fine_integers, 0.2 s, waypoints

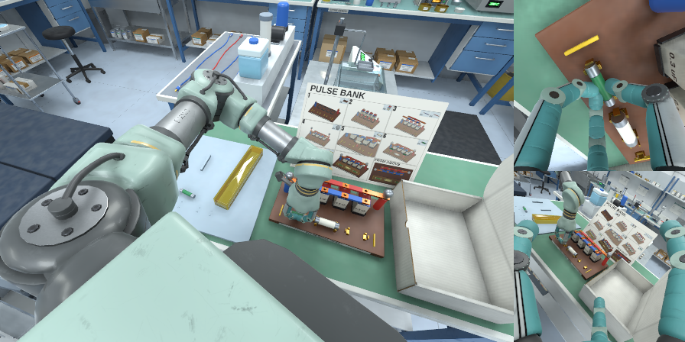R 278 -277 332, 52 84 -12, 84 -53 -11, 142, tips 0 -82 147, 71 41 147, -71 41 147. L 401 140 36, 1 -1 -100, 92 39 0, 5, tips 0 16 145, 7 -6 143, -2 -7 145. Base. Head 39 51. Camera 80 46 636, 49 39 -78, 62 -78 0
27785,-27686,33193,-17353,-8450,-14541,14210,0,-8181,14668,7070,4081,14674,-7070,4080,14674,40120,13982,3564,17300,26135,-29,483,0,1567,14479,663,-554,14330,-236,-652,14478,0,0,0,6739,8927

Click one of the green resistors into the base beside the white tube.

27935,-27671,33178,-17359,-8458,-14537,14210,0,-8180,14669,7068,4079,14675,-7068,4079,14675,40035,14005,3341,17380,26174,-94,4181,0,-1863,12021,-2735,1563,10666,3199,1865,10221,5,-1,-3,6731,8924
